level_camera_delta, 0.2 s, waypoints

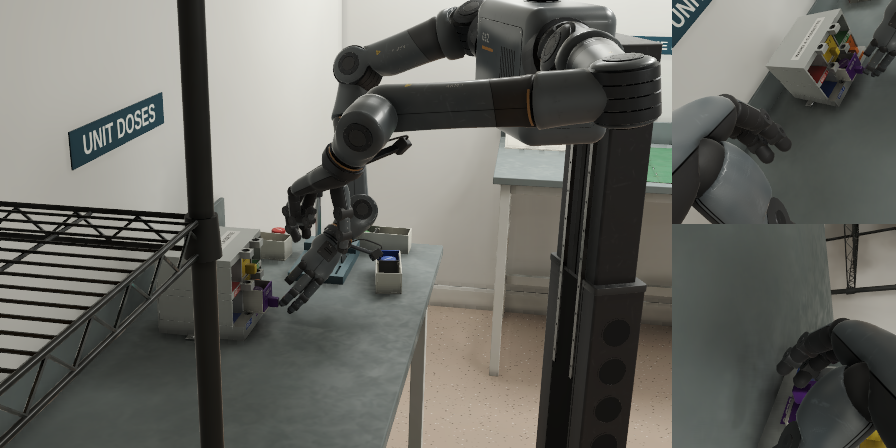R -84 727 1721, -64 75 14, -22 -1 -98, 72, tips 17 2 124, 28 91 125, 6 91 125, -13 40 67. L -22 461 1326, 0 100 -1, 73 -1 -68, 72, tips 17 -2 124, 28 -91 125, 6 -91 124, -13 -40 66. Base. Camera 771, 0 31 95, 100 0 0

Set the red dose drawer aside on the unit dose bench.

R498500501501500502501t500500500i500500500m500500500r500500499 L500500500500500500501t500500500i500500500m500500500r500500500 B500500500
